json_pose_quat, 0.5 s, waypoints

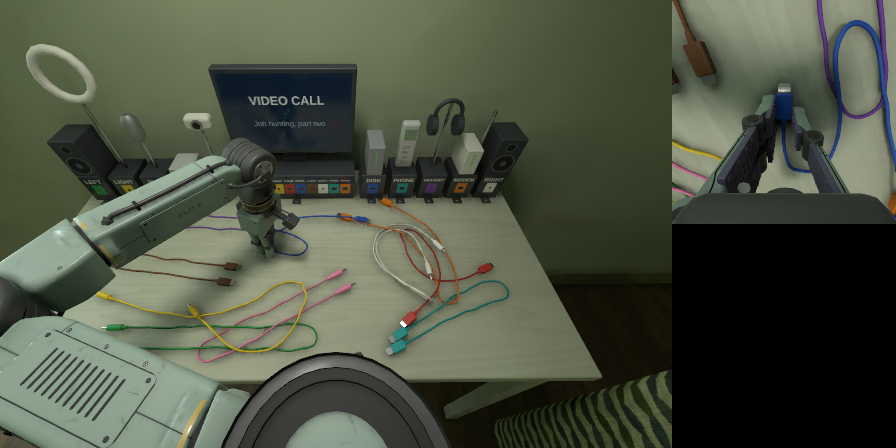R 634 162 19, 1 5 -100, 92 -38 -1, 16. Base. Head 0 50. Camera 233 0 573, 65 0 -76, 0 -100 0
{"arm": {"position": [0.634, 0.162, 0.019], "rotation": [0.018, -0.831, -0.556, -0.018], "gripper": 0.016}, "base": [0.000, 0.000, 0.000], "head": [0.002, 0.868]}

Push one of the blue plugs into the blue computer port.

{"arm": {"position": [0.639, 0.159, 0.050], "rotation": [0.016, -0.857, -0.514, -0.020], "gripper": 0.010}}
